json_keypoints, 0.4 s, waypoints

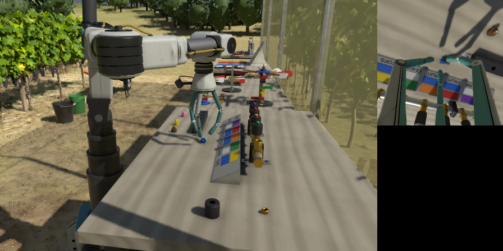R 362 -341 45, 0 0 -100, 54 84 0, 38, tips 0 -25 199, 22 13 200, -22 13 200. Base. Camera 103 -1269 387, 21 93 -31, 98 -22 0
{"arm": {"points": [361.9, -341.6, 165.3, 346.1, -366.0, 45.3, 377.6, -316.8, 45.4], "thumb": [0.0, -25.4, 199.3], "index": [22.2, 13.1, 199.6], "middle": [-22.0, 13.0, 199.5]}, "base": [0.0, 0.0, 0.000]}

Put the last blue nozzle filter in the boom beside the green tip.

{"arm": {"points": [361.4, -341.1, 135.4, 345.1, -365.0, 15.4, 377.3, -316.6, 15.5], "thumb": [0.0, -25.5, 199.2], "index": [22.0, 13.1, 199.0], "middle": [-22.2, 13.1, 198.9]}, "base": [-0.1, 0.1, 0.000]}
